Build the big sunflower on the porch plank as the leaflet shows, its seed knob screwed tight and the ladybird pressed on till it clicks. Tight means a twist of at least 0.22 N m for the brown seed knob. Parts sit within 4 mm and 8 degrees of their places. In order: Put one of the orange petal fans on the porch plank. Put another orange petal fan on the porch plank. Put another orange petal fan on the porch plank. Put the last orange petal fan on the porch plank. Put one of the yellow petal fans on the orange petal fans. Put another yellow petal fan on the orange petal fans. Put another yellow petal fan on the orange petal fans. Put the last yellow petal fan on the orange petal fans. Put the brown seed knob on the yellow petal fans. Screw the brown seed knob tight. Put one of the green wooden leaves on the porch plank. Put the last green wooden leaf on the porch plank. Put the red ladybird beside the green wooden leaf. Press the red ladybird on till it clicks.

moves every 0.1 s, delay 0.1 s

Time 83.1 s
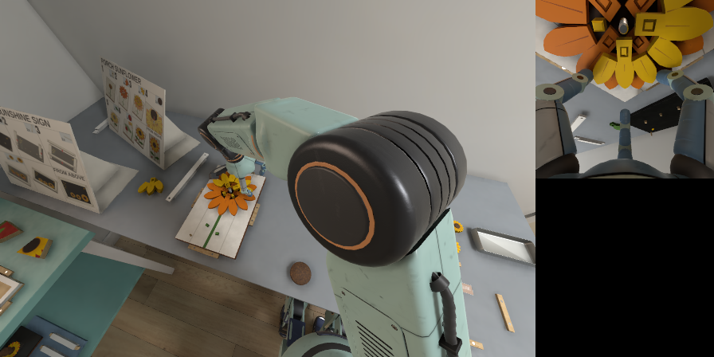C556 R484633337522597511504488599088t500443647i549529647m464522646e519533269

Ri503501500m487507501
Rt500495499i499499500
hold
hold
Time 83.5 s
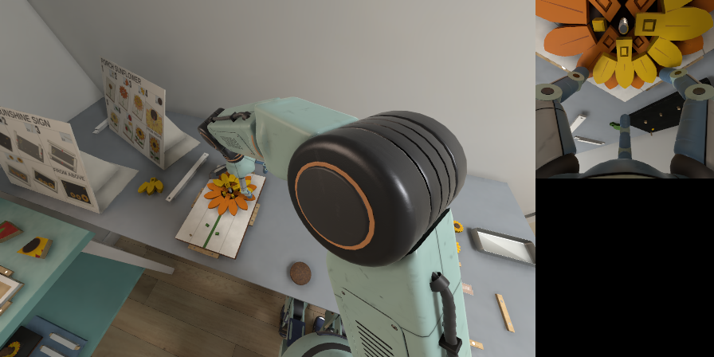C556 R484633337522597511504488599105t500436647i553531647m451529647e519533269

R500499499t500503501i498498500
R500494499t500504501
R500488500501501500500t500501501i503501500m496502500
R499481501504504504500i504502500
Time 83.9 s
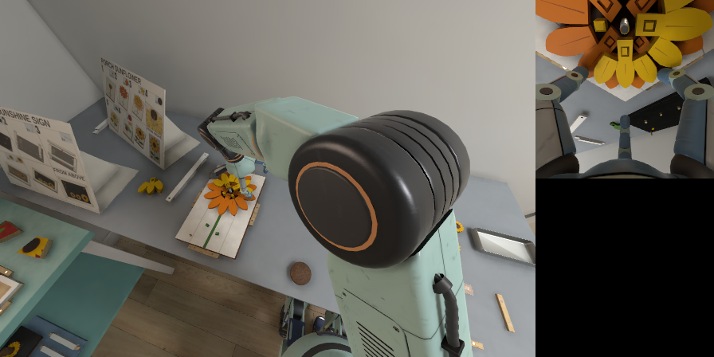C556 R484632337522597511504488599104t500437647i551529647m450529647e519532269

R497475502507509508500t500499500
R494476503511517515500
R491479505514524523500
R491483506515528528500
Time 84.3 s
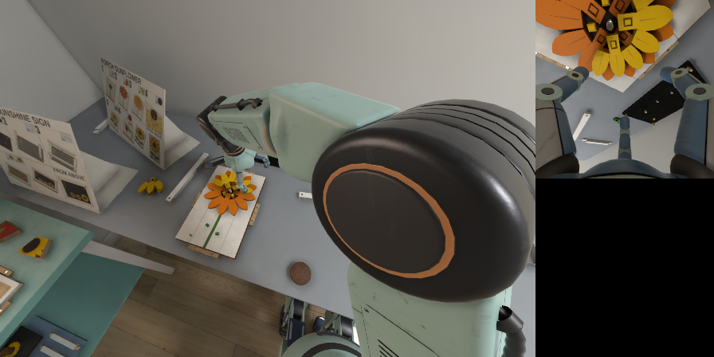C556 R482623338512597519520479596109t500437647i554531647m446531647e524526263

R491486506513527529500
R491489504510522526500
R493492503507517522500
R496495503504513516500
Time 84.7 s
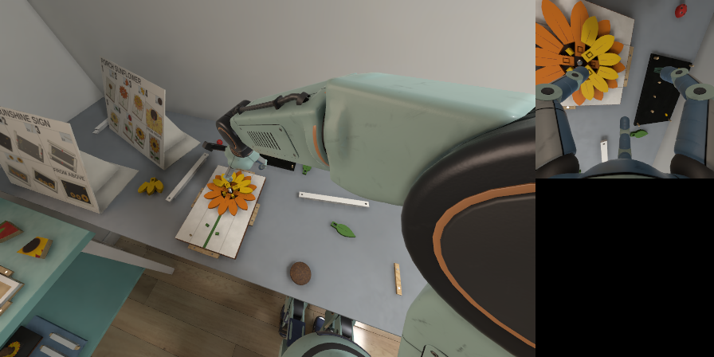C556 R478617341485591538563479575109t500437647i554531647m446531647e533519255

R497496503503509512500
R497498501502505507500
R499499500
hold
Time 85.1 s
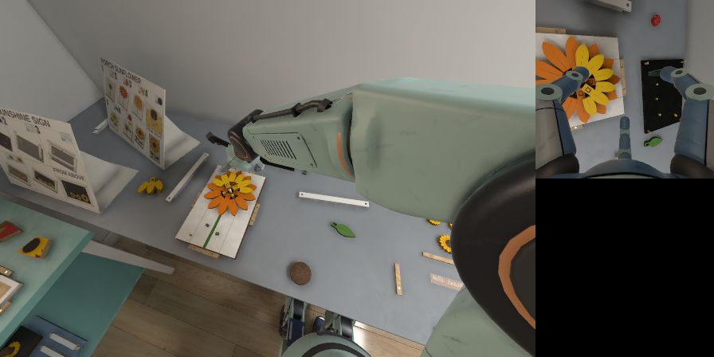C556 R476615342475585546576488564109t500437647i554531647m446531647e536517252

hold
hold
B499502500
B496507500
B493512500
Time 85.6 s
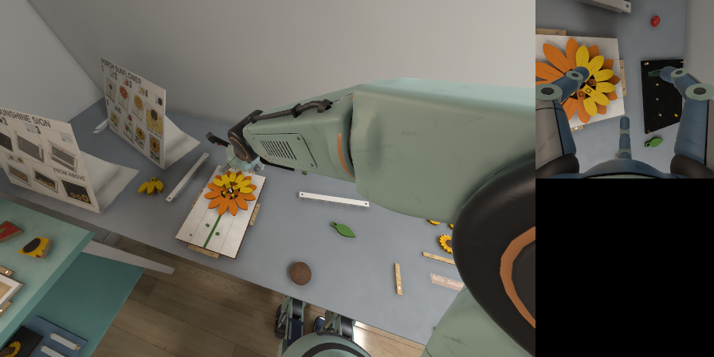C556 R475615342474585546576489564109t500437647i554531647m446531647e536517252

R498501499500500500500 B491517500
B488522500
R500500500 B486526500
B484529500
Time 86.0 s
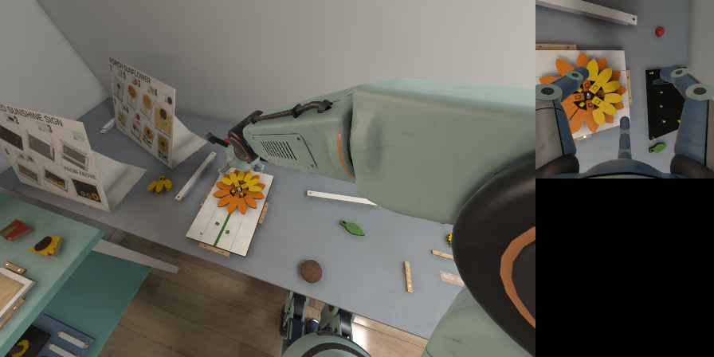C556 R475615342474585546576489564109t500437647i554531647m446531647e537517252

B483531500
B481534500
B480536500
B480537500
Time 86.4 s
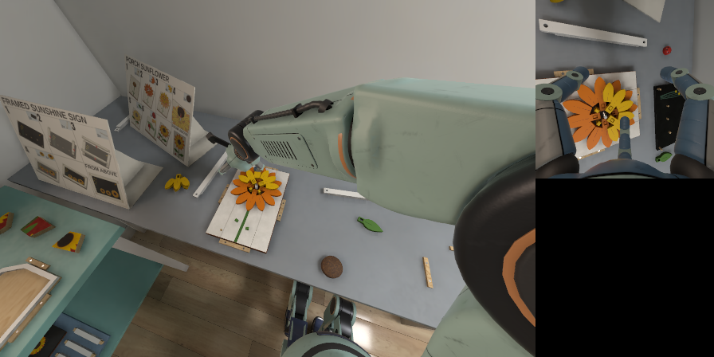C556 R476615342474585546576489564109t500437647i554531647m446531647e538517253

B480538500
B480537500
B480535500
B481534500
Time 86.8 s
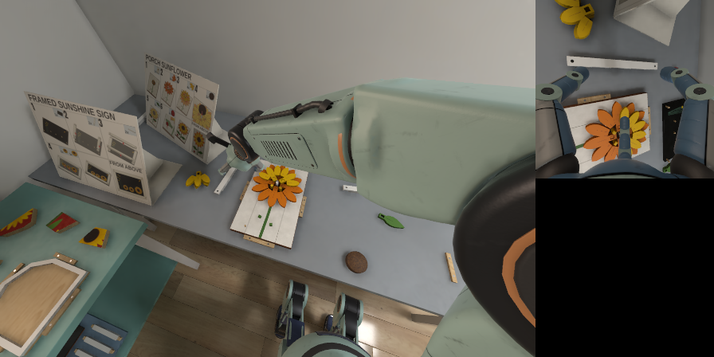C556 R476615342474585546576489564109t500437647i554531647m446531647e538517253

B483532500
B484529500
B486525500
B489521500
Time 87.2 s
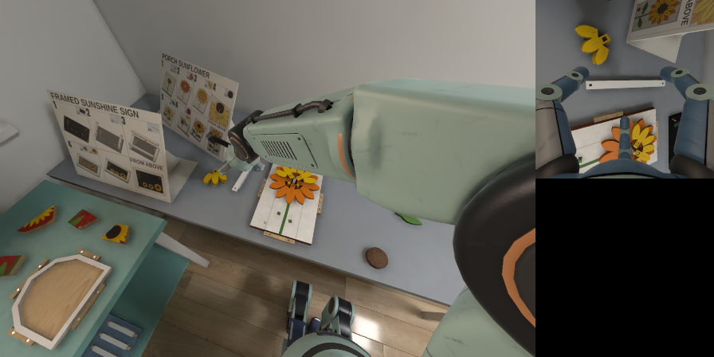C556 R476615342474585546576489564109t500437647i554531647m446531647e537517252

B491516500
B493512500
B496507500
hold
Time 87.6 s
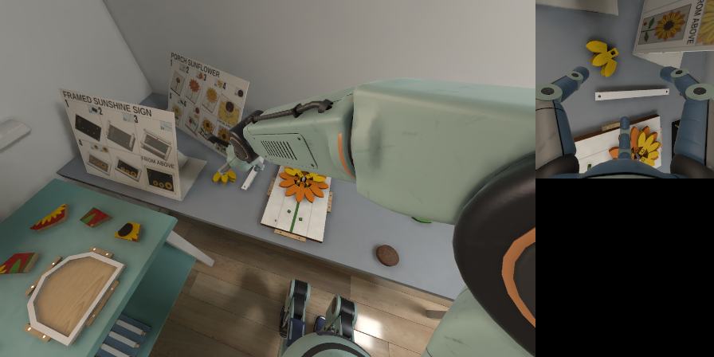C556 R476615342474585546576488564109t500437647i554531647m446531647e536517252

R501500501
hold
hold
hold
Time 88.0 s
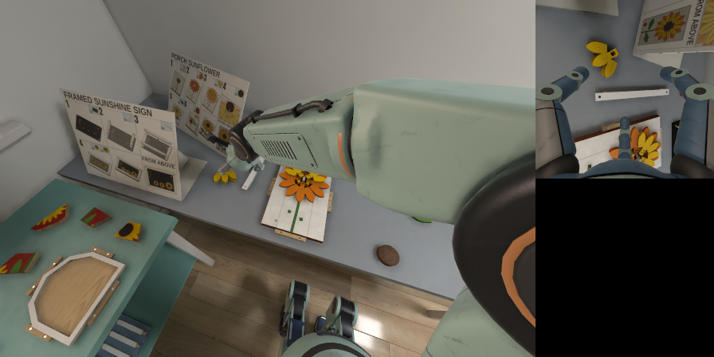C556 R476615342474585546576489564109t500437647i554531647m446531647e536517252

R496502502499501499500
R490504504497501497500
R479507508493502493500
R471511511490503490500
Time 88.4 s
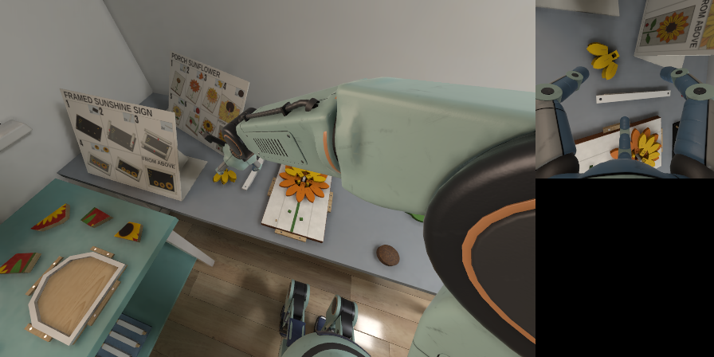C556 R473616343478587543576488563109t500437647i554531647m446531647e534518254

R467517514488504490500
R468522514489505491500
R475523511492504493500
R484521507495502495500
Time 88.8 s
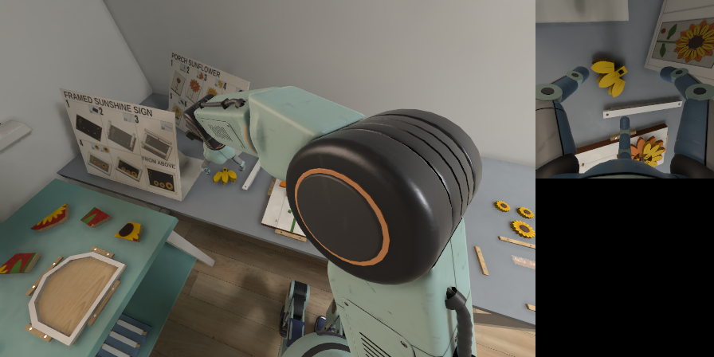C556 R460624349493596529579487560109t500437647i554531647m446531647e519531267

R492515504498501498500
R498511502
R500506500
hold
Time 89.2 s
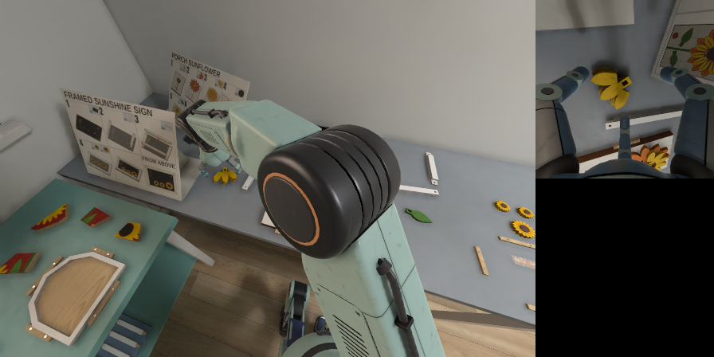C556 R457630350497597526579487560109t500437647i554531647m446531647e512539272

R500500500
hold
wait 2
R501503501
R501507502
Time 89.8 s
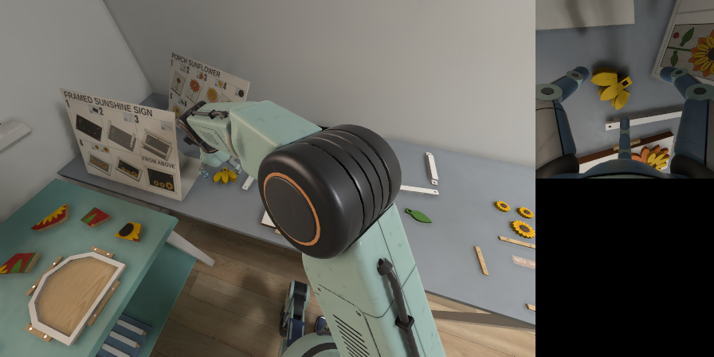C556 R457630350497597526579487560109t500437647i554531647m446531647e512539272

R501510502
R501512502499499500500
R501512501
R500510501500500500500
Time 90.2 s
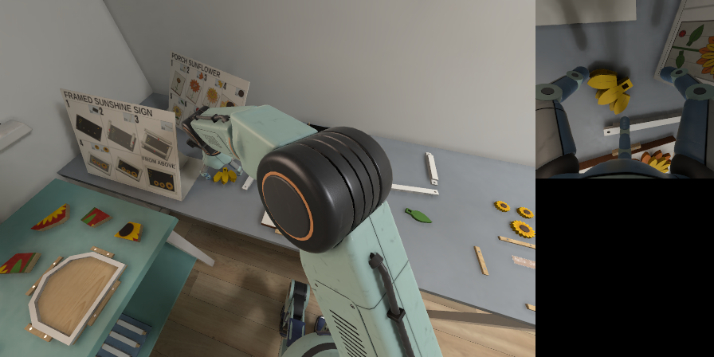C556 R458635351496597525579487560109t500437647i554531647m446531647e512540273

R500507500
R500505500
hold
hold
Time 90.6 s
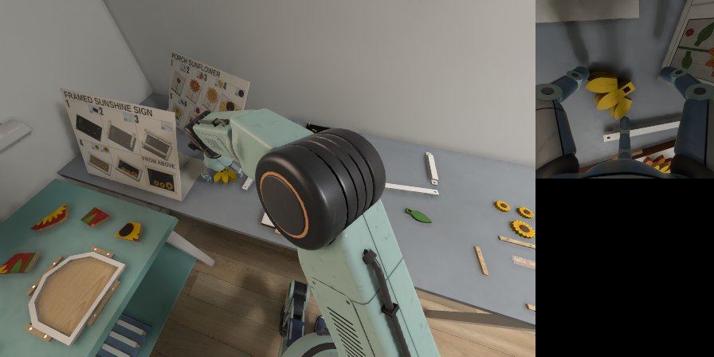C556 R458638351497597525579487560109t500437647i554531647m446531647e511542274

Rt500507500i495497500m504497500
Rt500513500i490494500m509494500
Ri490494500m509494500
Rt500499500i490494500m504498500
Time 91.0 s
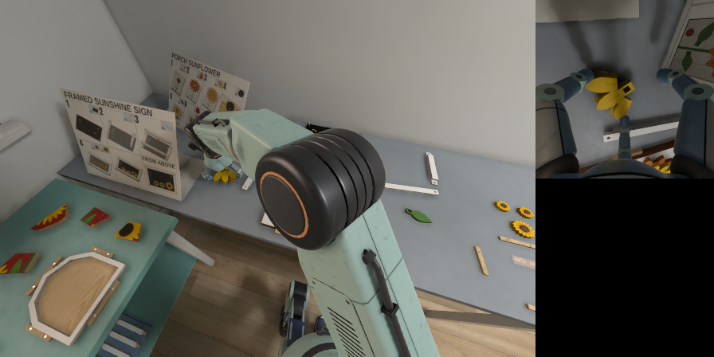C556 R458638351497597525579487560096t500445647i548527647m450529647e511542274

Rt500495500i499500500m502498500
Rt500500499i497499500m506495500
Rt500504500i498499500m504496500
Rt500509500i494497500m506495500
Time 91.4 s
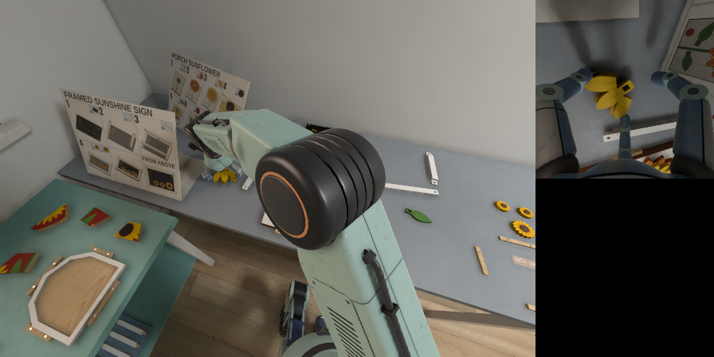C556 R458638351496597525579487560092t500442647i543525647m453528647e511542274

Rt500509500i494497500m506494500
Ri495497499
Rt500506499m506492499
R500499500t500506500
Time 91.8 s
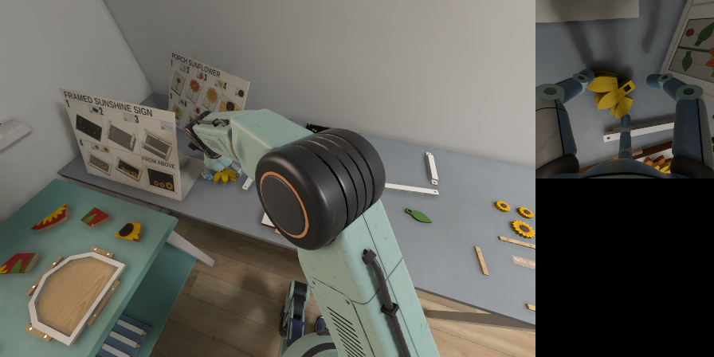C556 R458638351497597525579487560086t500444647i537521646m453529647e511542274

R501494500
R501488499
R503478496500501501500m505491500
R508471491501502502500
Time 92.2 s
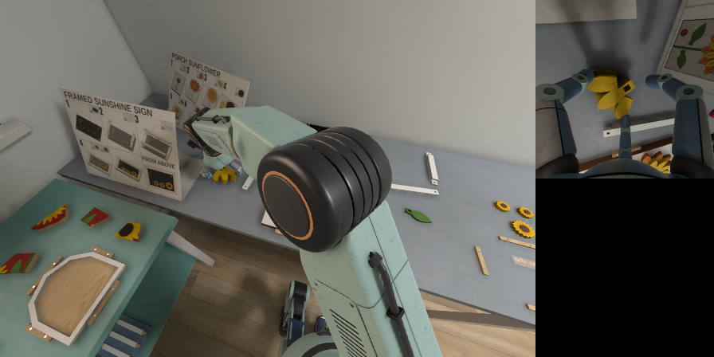C556 R458634351496597525579487560085t500444647i536521646m454529646e512540273

R519471480502504504500
R530476468502507505500
R537483461502509507500
R541489458502509508500
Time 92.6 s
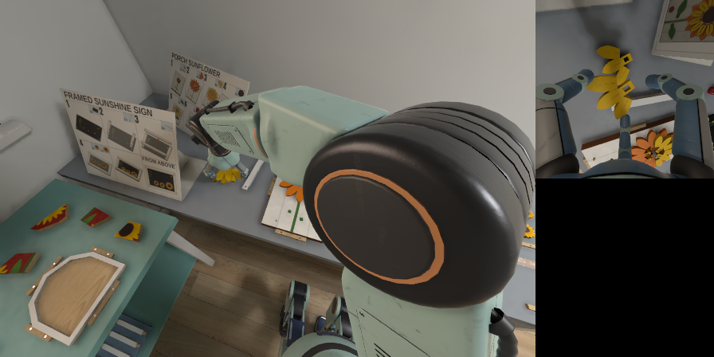C556 R467623341492595529584491553086t500444647i536521646m453528647e521528264

R542494458502510508500
R541496458502510508500
R543497458501511508500
R544498459500512507500
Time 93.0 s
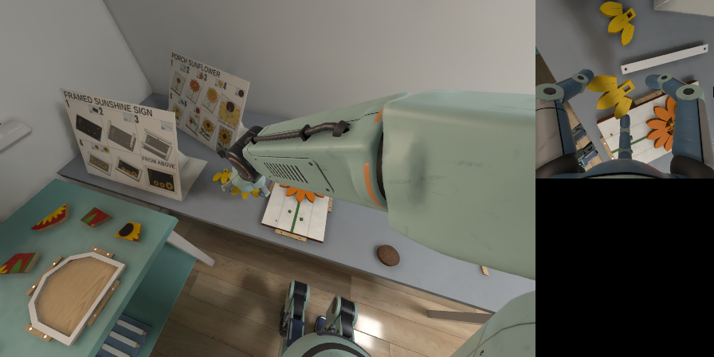C556 R485620322484592535592500540086t500444647i536521646m453528647e538514246

R545498460499515508500
R545498463498518508500
R545500471496522507500
R544501479493526506500
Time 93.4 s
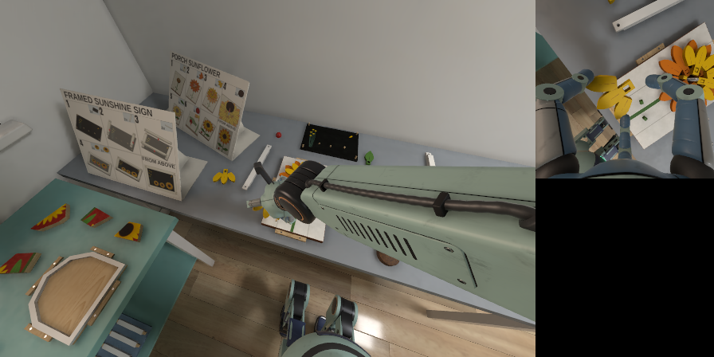C556 R504619306482590539598512517086t500444647i536521646m453528647e552507227

R539502498491528502500
R531503518490528497500
R522504539489526493500
R515504552489523490500
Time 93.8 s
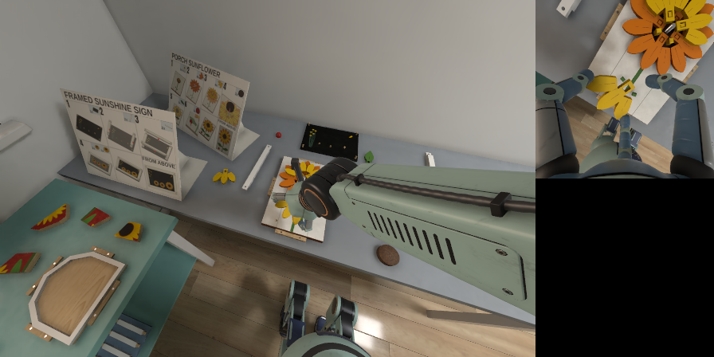C556 R520620307495595532596514475086t500444647i536521646m453528647e554507223

R510506557490521488500
R506508554493517488500
R504511544495513490500
R503514533497510492500
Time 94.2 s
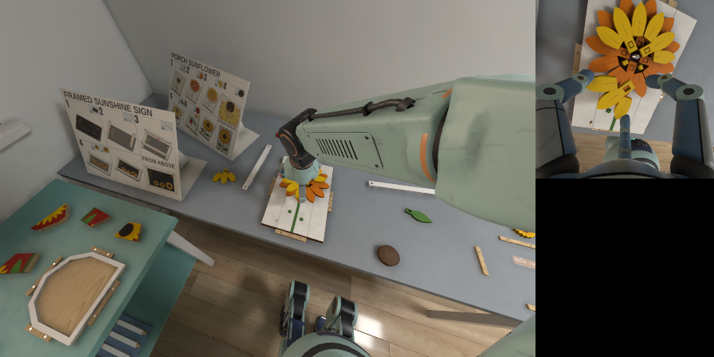C556 R525623329517597517585494448086t500444647i536521646m453528647e545514247

R501514517499505495500
R500512506
R499507501
hold
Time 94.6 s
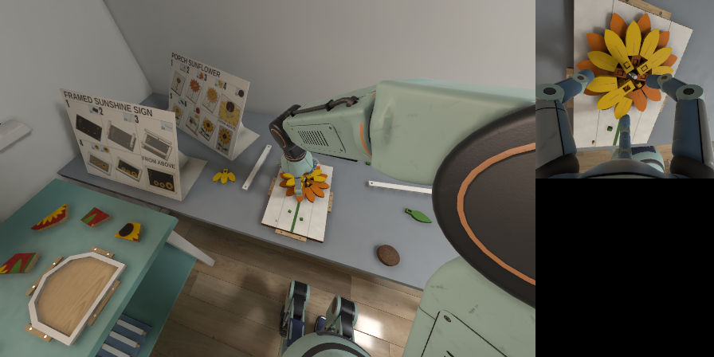C556 R526628335524596514581488443086t500444647i536521646m453528647e540520259

hold
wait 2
R500501500
R499501501500499499500
R499503501
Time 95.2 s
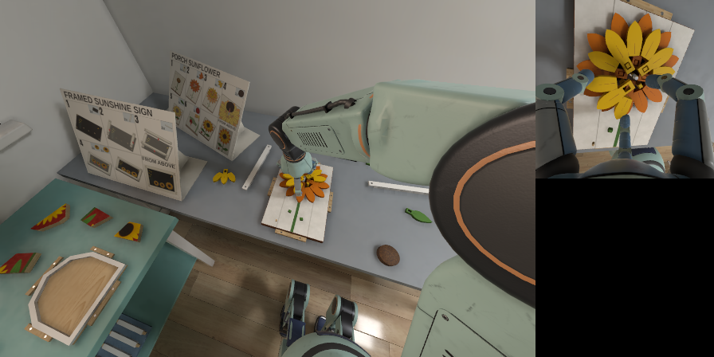C556 R526629335524596514581488443086t500444647i536521646m453528647e540520259

R500504500
R500505500499500500500
R500505500
R500505500
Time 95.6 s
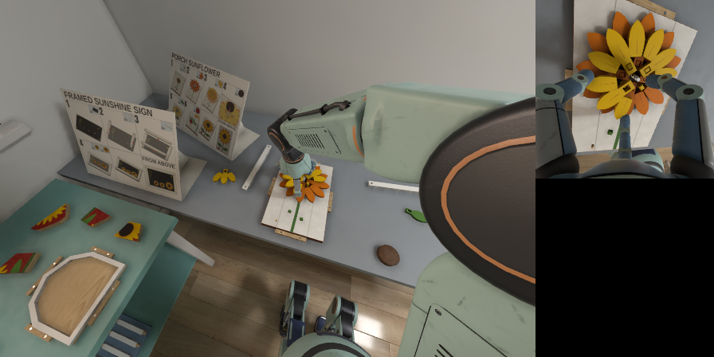C556 R526630335524596514582487444086t500444647i536521646m453528647e539521260

R500505500
R500504500
hold
R500501500
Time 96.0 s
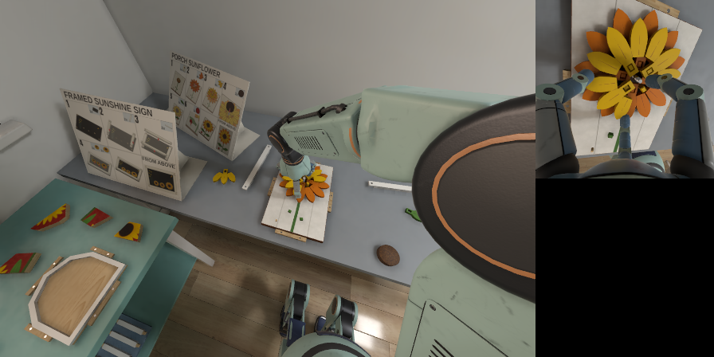C556 R526632335524596513582487444086t500444647i536521646m453528647e539522261

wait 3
R500501500
R500503500t500505500m504494500
Rt500502500m501498500
Rt500499500i501501500m499500500
Rt500497500i503502500m497501500
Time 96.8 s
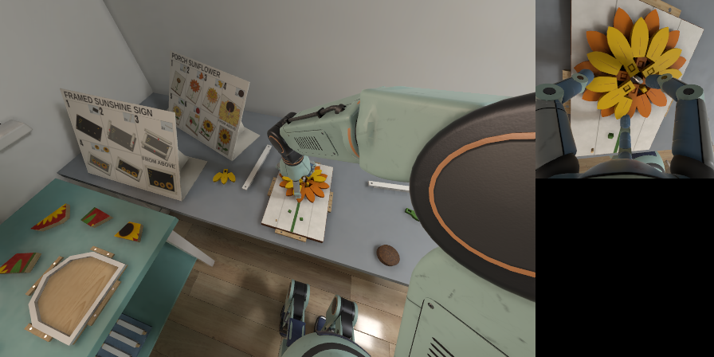C556 R526633335524596513582487444086t500443647i536521646m453528646e539522262

Rt500495500i505503500m495502500
Rt500495500i514508501m493503501
Rm492503501
R500502500t500501500m491503500
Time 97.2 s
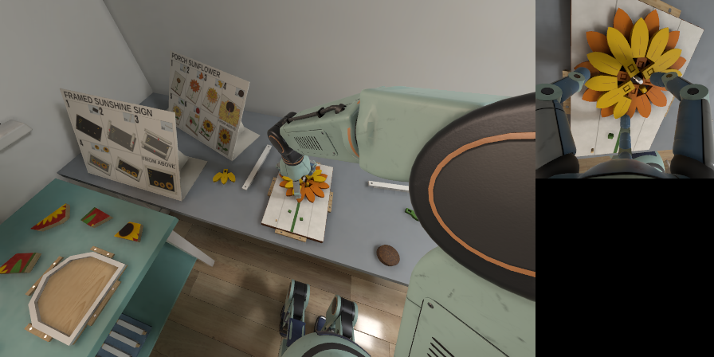C556 R526633335524596513582487444097t500438647i545526647m452529646e539522262

Rt500504500m490504500
Rm490504500
Rm490503500
R500502499m490503499
R500501499m490503499
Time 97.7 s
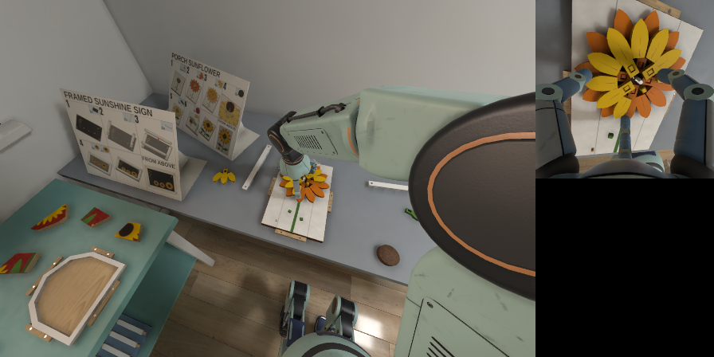C556 R526632336524596513582487444102t500441647i550529647m449531647e539522262

R500496499
R500490499t500496500i504502500m489504499
R500482495502499501500m499500500
R499477488502497503500m505498501
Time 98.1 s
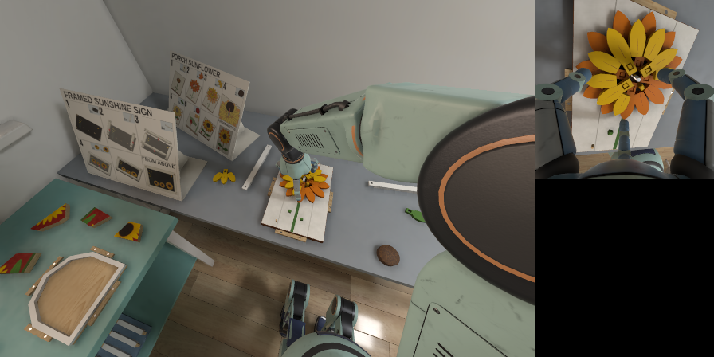C556 R526629335524596514582487444112t500439647i552530647m438535646e539521260

R497478473503492506500m508497501
R496482458506488509500
R494488448508485512500m503499500
R492492446508483512500
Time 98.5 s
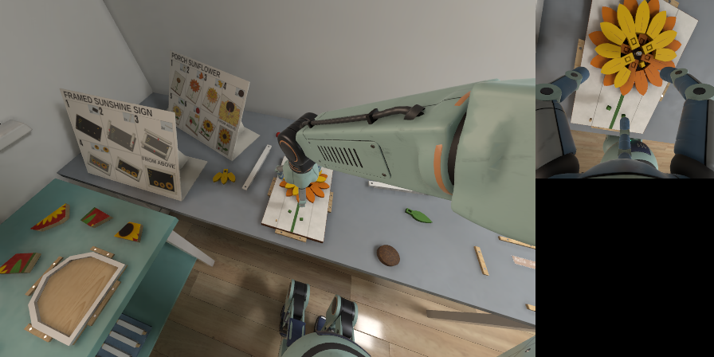C556 R524621322512597523589500455110t500437647i554531647m445532647e545512245

R486494449509480511500
R478495458509477509500
R469497479508476504500
R462499500507476500500
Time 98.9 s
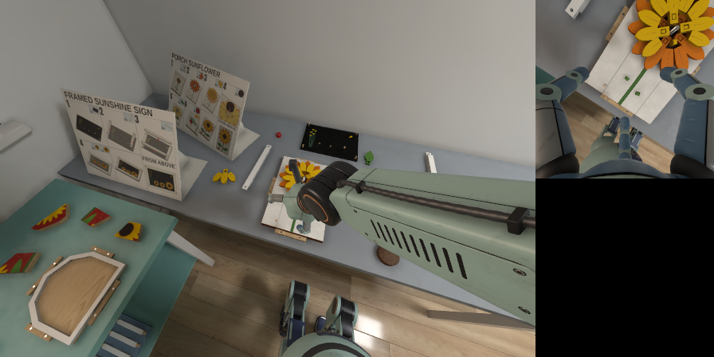C556 R516618303489592536597517486109t500437647i554531647m446531647e555506221

R456501518504477496500
R454501529502480493500
R453502536501484493500
R454503539500486492500
